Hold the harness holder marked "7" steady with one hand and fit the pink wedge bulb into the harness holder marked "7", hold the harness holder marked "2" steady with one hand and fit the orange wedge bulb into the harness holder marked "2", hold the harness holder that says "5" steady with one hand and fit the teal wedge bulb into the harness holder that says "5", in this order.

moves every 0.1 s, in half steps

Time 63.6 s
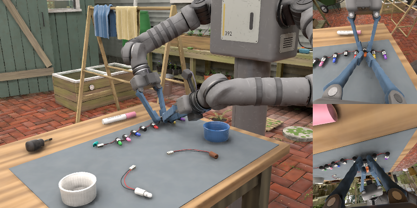C518 R501599512534581452581501559013e473554626 L506594506449553567584517551008e623555459

R501498502499496483500 L505490491495494504500
R501498502499496483500 L502494496495492504500
L495504504497494505500
L493508511
hold
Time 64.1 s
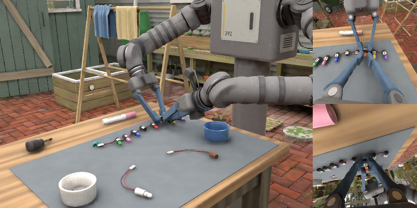C518 R501599513542578453579494560013e473555627 L506594506445553564582521554008e625555459

hold
hold
hold
hold
hold
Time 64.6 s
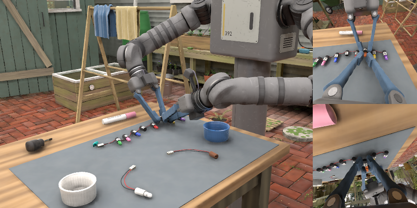C518 R501599513542578453579494560013e473555627 L505594506444553564582521554008e625555459

hold
hold
L496502501500498497500
L494504502501498494500
hold
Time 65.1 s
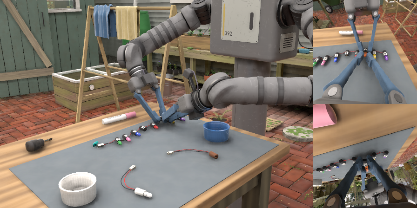C518 R501599513542578453580494560013e473555627 L505595507445553564582520554008e624555459

L497502502
L498502504
L497502505
L497504505
L497504505
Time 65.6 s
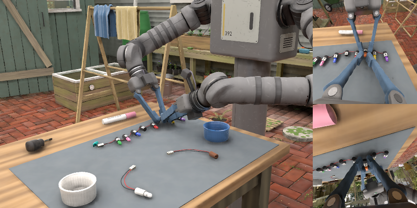C518 R501599513542578453580494560013e473555627 L504595507445554564582519554008e623555460

R502498499 L497504505
R503498498 L497504505
R505496496 L498504507
L496506508
hold
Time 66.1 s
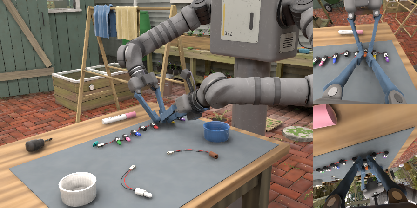C518 R501599513541578453580494560013e473555627 L504595508445554564582519555008e623556460

hold
hold
R505494493 L496506508
R507494492 L496506511
L494508512
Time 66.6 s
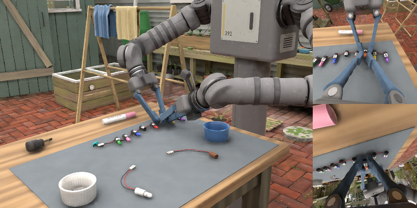C518 R501599513541578453580494560013e473555626 L504596508445554564582519555008e623556460

L492510516
R509492493 L491510517
L492510516
hold
hold
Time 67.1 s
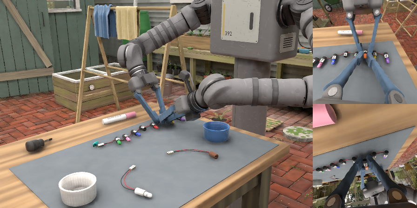C518 R501599512541578453580494560013e473555626 L503596509445554564582519555008e622556460

hold
hold
L496506511
hold
hold
